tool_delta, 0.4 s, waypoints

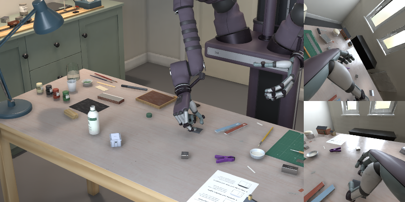R 171 863 1583, 51 81 -29, -49 0 -87, 28, tips 15 11 122, 15 73 122, 7 35 80, -9 32 70, -22 31 63. L 375 627 1511, -98 19 -9, -16 -41 90, 114, tips 15 24 137, 21 -109 141, 4 -109 141, -13 -110 136, -28 -111 118. Camera 889, -1 43 90, 100 2 0

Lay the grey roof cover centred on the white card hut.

R471479482502501497499t500500500i500500500m500500500r500499500l500500499 L500500500500500500500
